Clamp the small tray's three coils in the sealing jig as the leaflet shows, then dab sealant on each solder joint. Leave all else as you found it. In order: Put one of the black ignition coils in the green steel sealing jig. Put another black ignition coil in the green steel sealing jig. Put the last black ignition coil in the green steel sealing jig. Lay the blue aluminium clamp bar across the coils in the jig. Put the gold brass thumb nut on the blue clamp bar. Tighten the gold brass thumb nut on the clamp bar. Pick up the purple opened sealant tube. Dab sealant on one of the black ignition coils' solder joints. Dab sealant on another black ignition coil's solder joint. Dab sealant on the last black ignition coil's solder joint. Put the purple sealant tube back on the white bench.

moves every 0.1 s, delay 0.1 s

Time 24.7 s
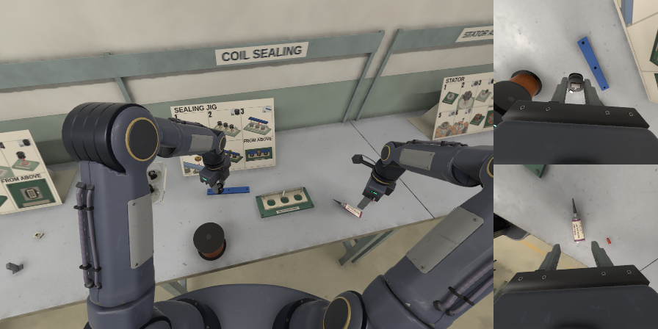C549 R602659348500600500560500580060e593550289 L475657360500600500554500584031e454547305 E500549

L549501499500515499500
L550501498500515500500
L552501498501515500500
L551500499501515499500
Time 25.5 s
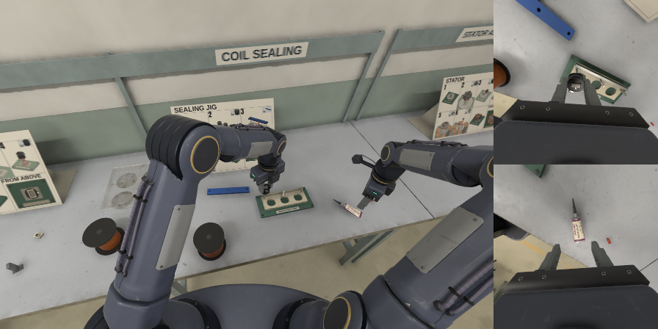C549 R602659348500600500560500580060e593550289 L518658361500600500585500553031e475558310 E500549

L544501501500515499500
L542501502501515500500
L539503502501514500500
L532509503500511499500
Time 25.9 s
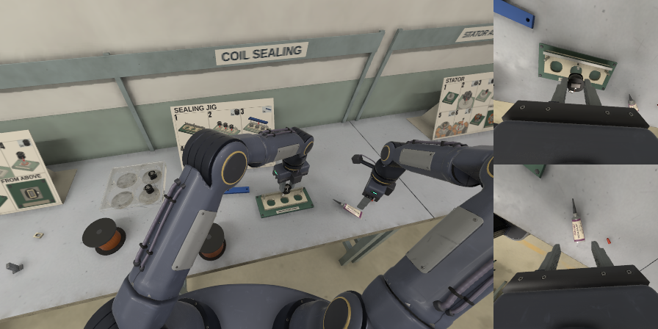C549 R602659348500600500560500580060e592550289 L537659362500600500594500533031e486567312 E500549

L525514503500507499500
L517517503500504499500
L511515501
L505509501
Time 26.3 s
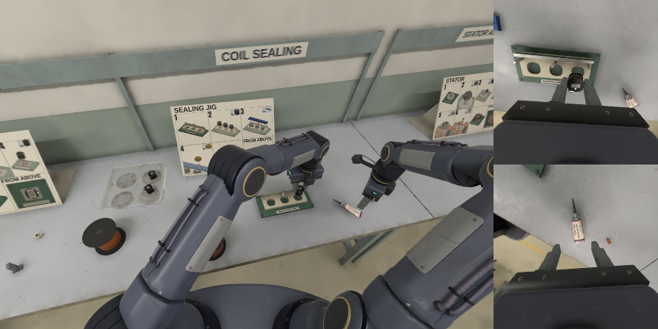C549 R602659348500600500560500580060e592550288 L549665363501600500598499522031e494578313 E500549

L501502500501500500500
hold
hold
hold
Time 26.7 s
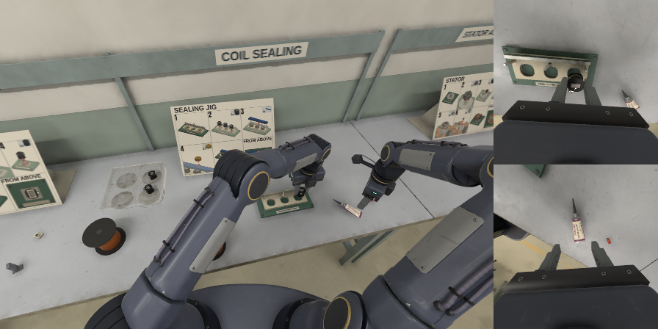C549 R602659348499600500560500580060e592550288 L550667364501600500598499521031e496581314 E500549

hold
R498499499
R498498498 L498499499
hold
hold
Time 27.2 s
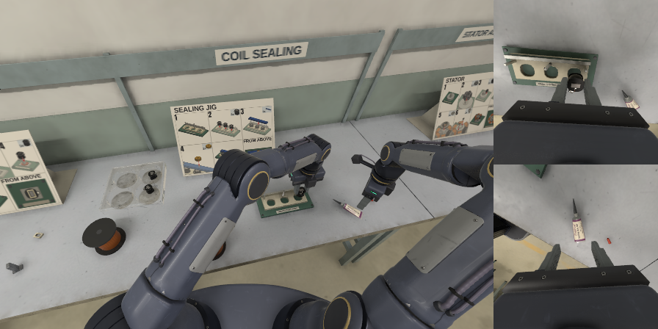C549 R601659348500600500560500580060e592550288 L550667364501600500598499521031e496581314 E500549

hold
L498500499
L498502499
L497504499500499500500
L497506499
L497506499500499500500
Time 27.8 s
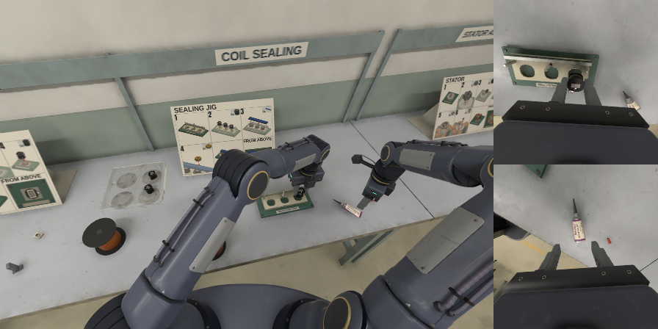C549 R601659348499600500560500580060e592550288 L550669364501600500598499522031e495581314 E500549

L498506499500499500500
L499505499
L499505499
L499503499
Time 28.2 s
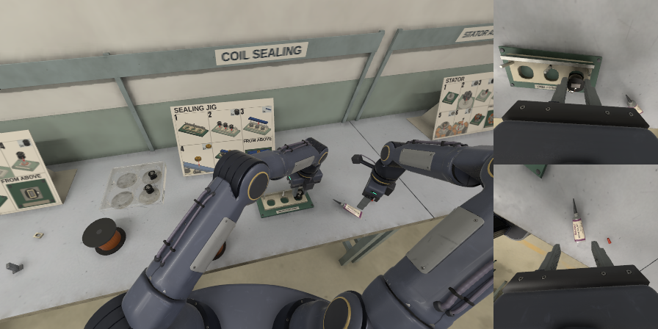C549 R601659348499600500560500580060e592550288 L549672364500600500597500523031e496582314 E500549

L499502499
L499500499
hold
hold
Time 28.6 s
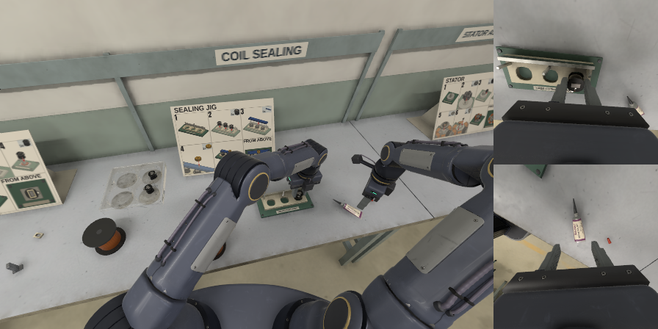C549 R601659348499600500560500580060e592550288 L549673364501600500597499523031e496583315 E500549

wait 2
L500500499
hold
L500500499
L500500499
hold
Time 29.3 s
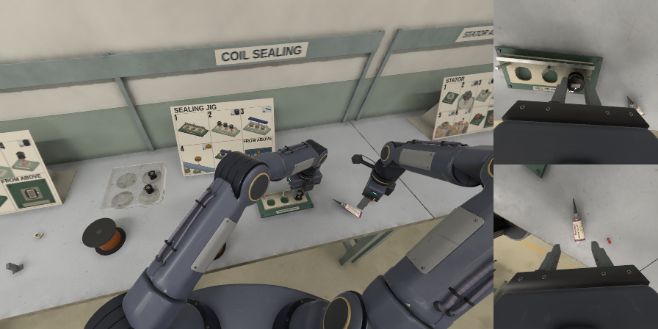C549 R601659348499600500560500580060e592550288 L549673364500600500597500523031e496583315 E500549

L499500499
hold
L499500499
L499500499
L499500499
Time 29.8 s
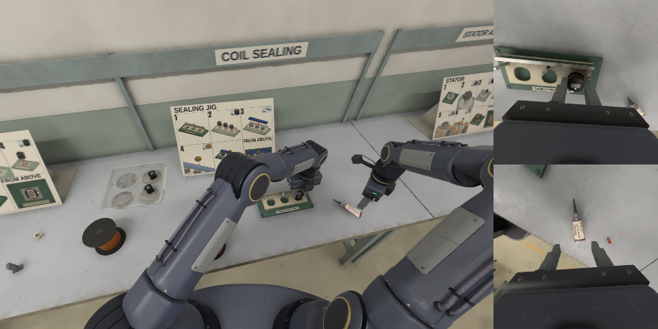C549 R601659348499600500560500580060e592550288 L549674364500600500597500523031e496584315 E500549

L499500498
L499500498
L499500498
hold
L499501498
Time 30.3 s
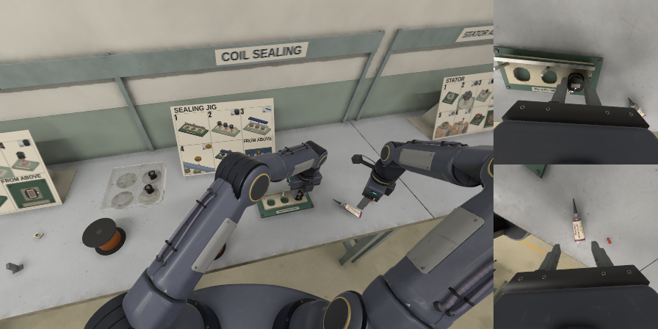C549 R601659348499600500560500580060e592550288 L549674364500600500597499523031e496584315 E500549

hold
L500501498
hold
L500501498
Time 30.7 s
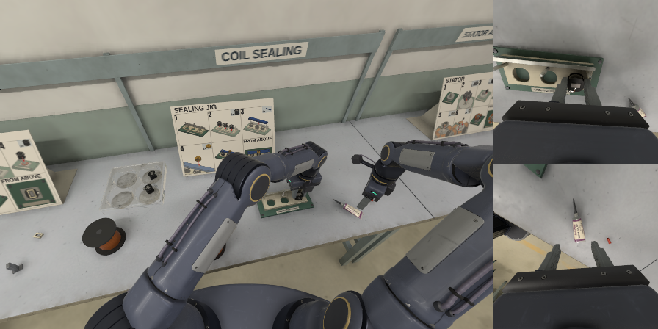C549 R601659348499600500560500580060e592550288 L549675364500600500597500523031e496584315 E500549

hold
L500501498
hold
hold
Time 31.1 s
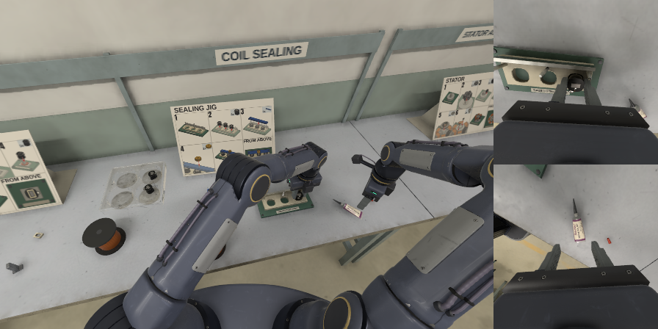C549 R601659348499600500560500580060e592550288 L550676364500600500597500523031e497585315 E500549

L500500498
L500501498
hold
L500501498
hold
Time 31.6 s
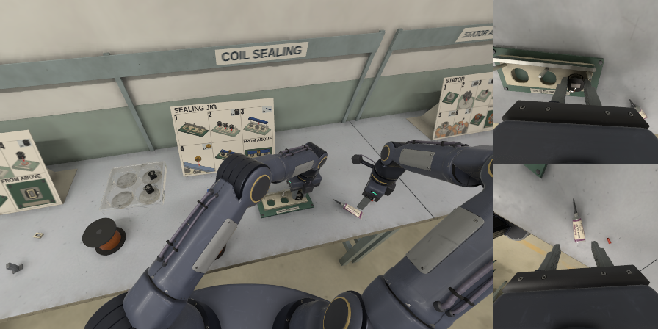C549 R602659348499600500560500580060e592550288 L550676364500600500597500523031e497585315 E500549

hold
hold
L500500498
hold
L499500498
hold
hold
L499501498
hold
L499499499500500500500
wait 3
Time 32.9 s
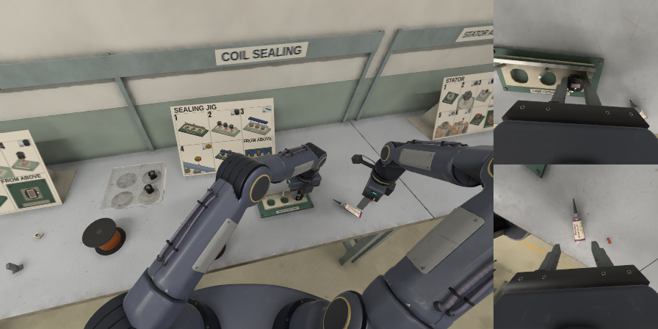C549 R601659348499600500560500580060e592550288 L549676364500600500597499523031e497585315 E500549

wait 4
L499499498500500500510
hold
hold
hold
L499499499
hold
hold
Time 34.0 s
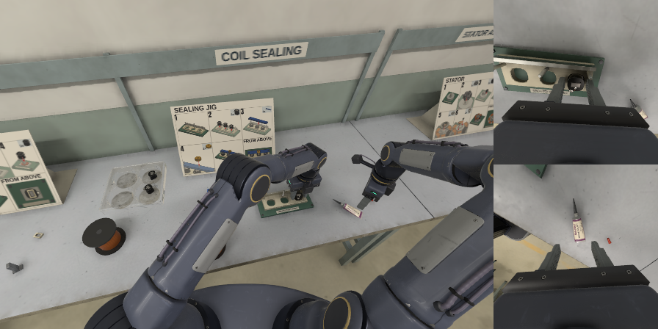C549 R601659348499600500560500580060e592550288 L549676363500600500597500523041e497585315 E500549

hold
L499489499
L498477500
L491466499500497499500
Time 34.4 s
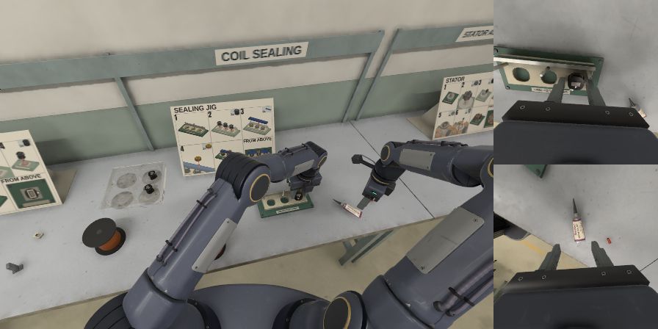C549 R601659348499600500560500580060e592550288 L549674364500600500597500523041e496584315 E500549

L481463498500495500500
L472472498500491500500
L467486498500488500500
L464495499500487500500
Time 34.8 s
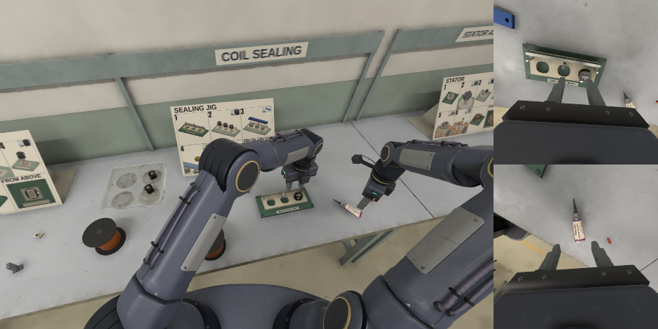C549 R601659348499600500560500580060e592550288 L541661363501600500595499533041e490572313 E500549

L463496499500487500500
L458497500500486500500
L455497501500486500500
L453497501500486500500
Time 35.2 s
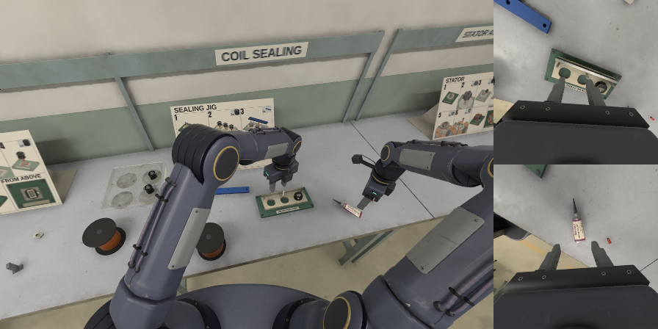C549 R601659348499600500560500580060e592550288 L525660363501600501586499550041e481563312 E500549

L452496502500486500500
L451496503500487500500
L449497504499487501500
L447497503499487501500
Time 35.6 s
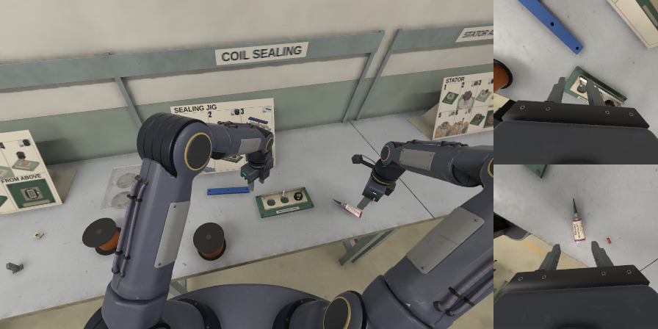C549 R602659348499600500560500580060e592550288 L504659365501600501574499567041e470556310 E500549

L447497503500487500500
L448497504500487500500
L448498505500486500500
L448500505500486500500
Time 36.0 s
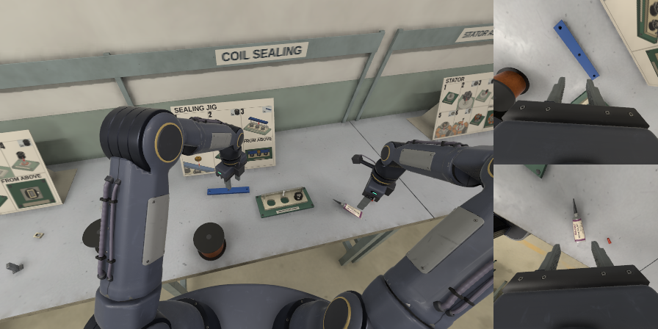C549 R602659348499600500560500580060e593550288 L483658366501600501560499580041e460552309 E500549

L449501504500486500500
L451501505500486500500
L451501506500486501500
L452500506500485501500
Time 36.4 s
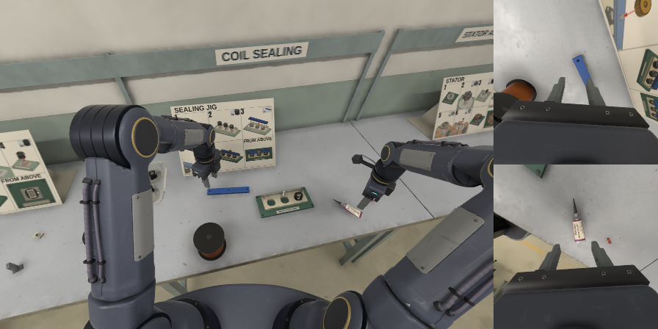C549 R602659348499600500560500580060e593550288 L462659369501600501542499591041e450551309 E500549

L453500506500484500500
L452500507500484500500
L449501508501483500500
L451502510501484500500e479510507
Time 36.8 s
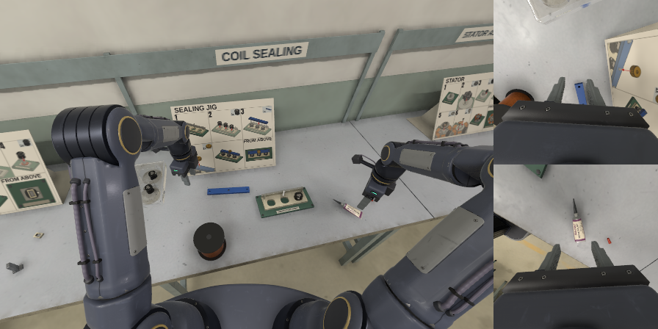C549 R602659348499600500560500580060e593550288 L441659372500600500520500598041e443552310 E500549

L452503512500484500500
L456504513500484500500
L457505514500483500500
L458506515500483500500
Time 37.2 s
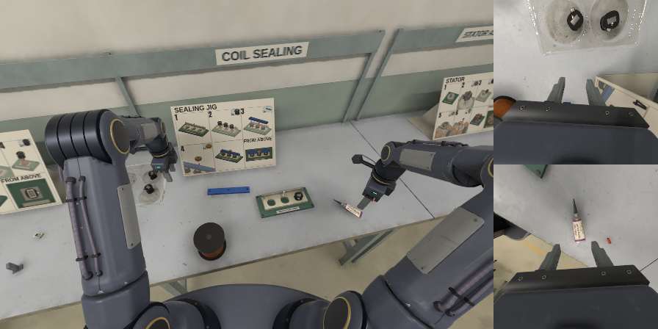C549 R602659348500600500560500580060e593550288 L422661377500600501496499600041e435556313 E500549

L458507516500484500500
L462506516501485501500
L464507517501485501500
L471512518500488500500
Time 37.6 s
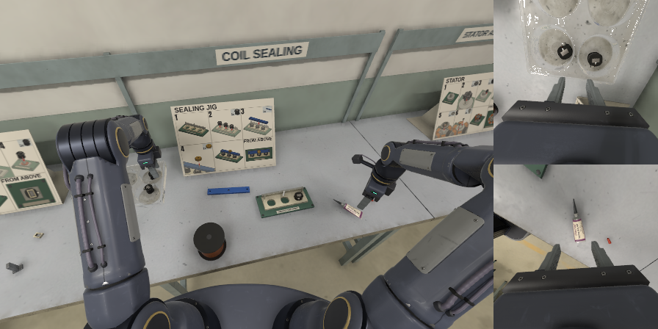C549 R602659348500600500560500580060e593550288 L405664384500600501472499596041e429565319 E500549

L475518518500491500500
L482518515501494500500
L488513510501495500500
L495505505
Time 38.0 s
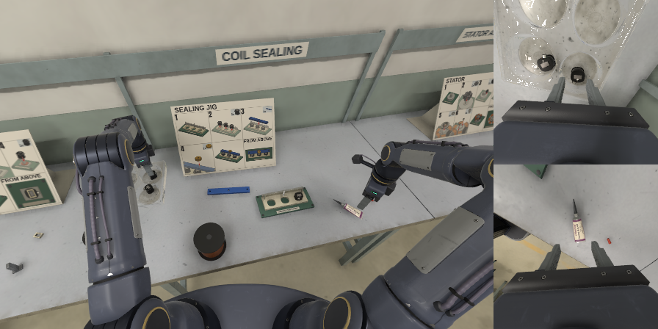C549 R602659348500600500560500580060e593550288 L396670390500600500461500592041e424578325 E500549

L499501501
L500499499
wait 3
L501499499
hold
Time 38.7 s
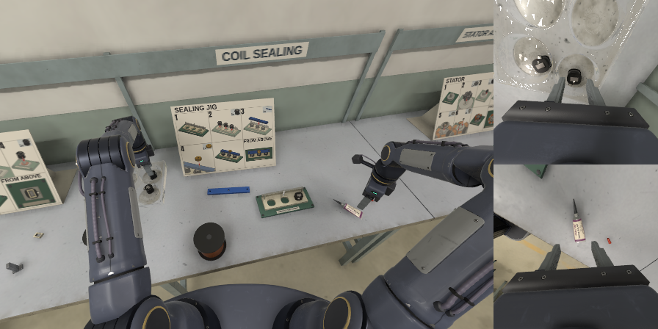C549 R602659348500600500560500580060e593550288 L395671392500600501459499591041e423581326 E500549

hold
hold
L501501498
L501504498
L501506498
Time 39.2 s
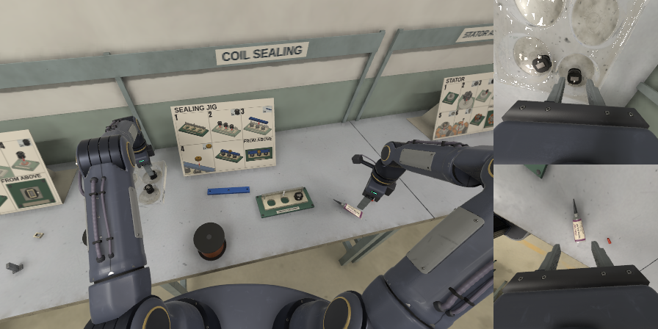C549 R602659348500600500560500580060e593550288 L395672392500600501459499591041e423581326 E500549

L500507498
L500508498
L500508498
L500507498
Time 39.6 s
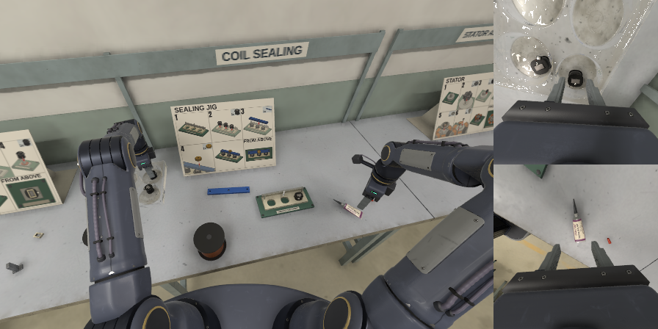C549 R602659348500600500560500580060e593550288 L395675391500600501459499591041e423582326 E500549

L500505499
L500504499
L501503499
hold
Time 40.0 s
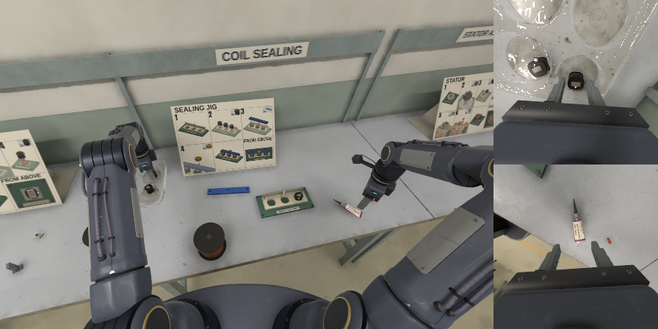C549 R602659348500600500560500580060e593550288 L395678391500600501459499591041e423584327 E500549

hold
hold
L499499499500500500497
hold
hold
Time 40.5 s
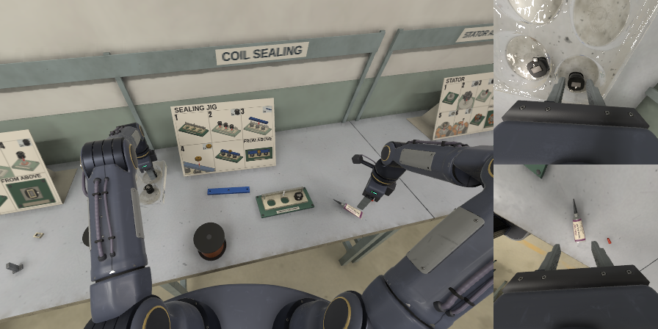C549 R602659348500600500560500580060e593550288 L396678391500600501459499591041e423584327 E500549

hold
hold
L500499499500500500497
hold
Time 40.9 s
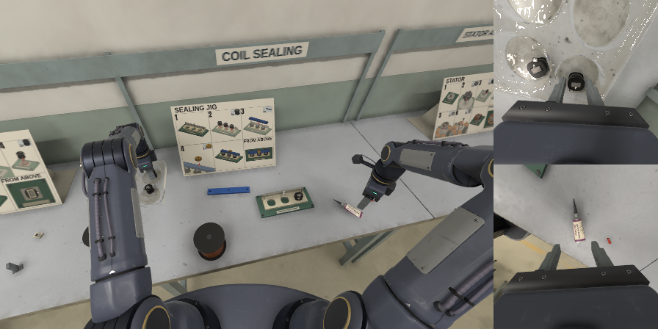C549 R602659348500600500560500580060e593550288 L395678391500600501459499591035e423584327 E500549

L500500499500500500497
hold
L500499499500500500496
hold
hold
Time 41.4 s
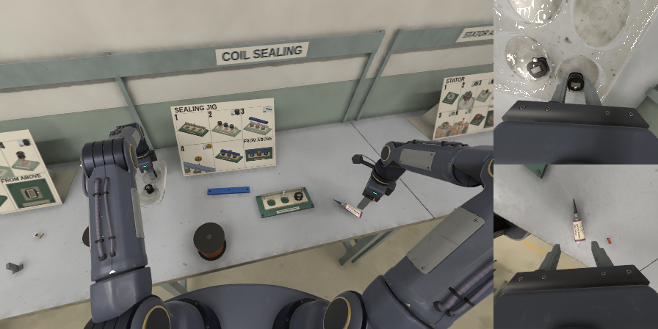C549 R602659348500600500560500580060e593550288 L396678391500600500459500591031e423584327 E500549

L500499499
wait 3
L500488498
L501476497
L506465492500503500500
L513463485500507500500
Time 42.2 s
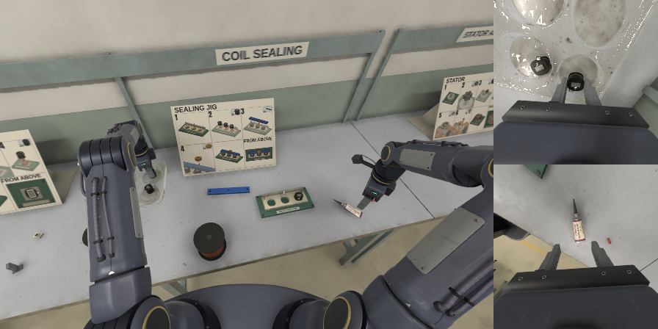C549 R602659348500600500560500580060e593550288 L396674391500600501459499591031e424581326 E500549

L522470479500511500500
L530480476500513500500
L534490478500515500500
L537493481500517500500
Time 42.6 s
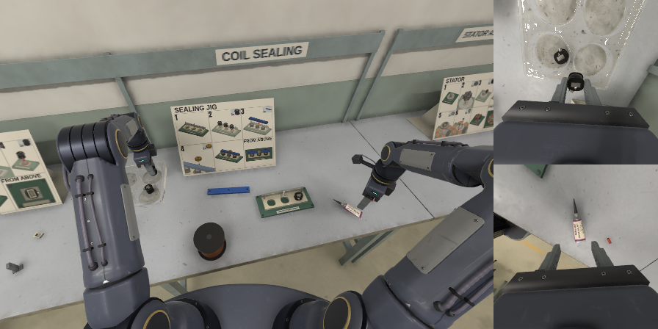C549 R602659348500600500560500580060e593550288 L404662384500600501472499596031e428566319 E500549

L540494484499516500500
L544494486499516500500
L547495487500517500500
L549497488500517500500
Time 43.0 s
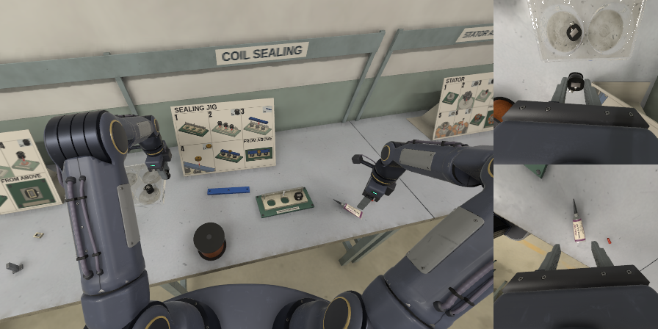C549 R602659348500600500560500580060e593550288 L421659377500600501496499600031e434557313 E500549

L550497488500517500500
L549498488500517499500
L549498488500517499500
L549498489500516500500
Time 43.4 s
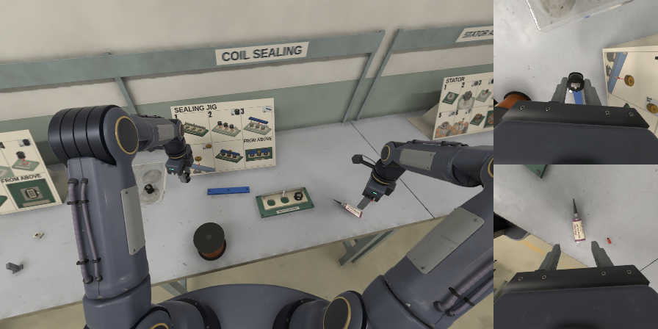C549 R602659348500600500560500580060e593550288 L442658372500600501522499598031e442552310 E500549

L549498489500517500500
L547499490500517500500
L547500489499517500500
L547501489499516500500
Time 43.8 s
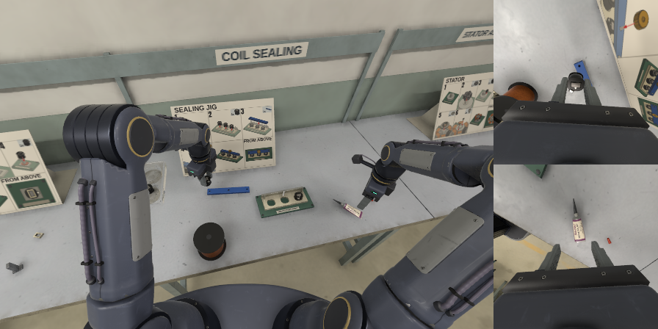C549 R602659348500600500560500580060e593550288 L463658368500600501545499589031e450550308 E500549

L548500488500516499500
L548500487500516499500
L549499487500517499500e519503501
L548499489500516500500
